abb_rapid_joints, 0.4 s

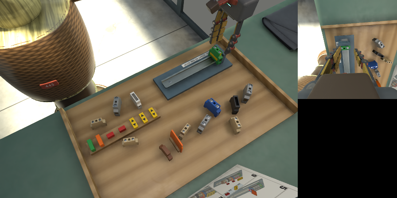R joints -63 34 23 75 1 47 -37, 337 601 130, -1 0 -100, 99 16 -1, 48. Torso joints 261. Camera 738 235 644, -48 12 -87, 33 94 -5
MoveAbsJ [-62.7,34.1,23.5,75.2,0.6,46.8,-36.9], vmax, fine, tool0;
g_MoveTo 48.0;
Set_torso [260.9];

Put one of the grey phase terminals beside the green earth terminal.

MoveAbsJ [-56.7,43.1,18.4,63.8,0.4,54.5,-15.5], vmax, fine, tool0;
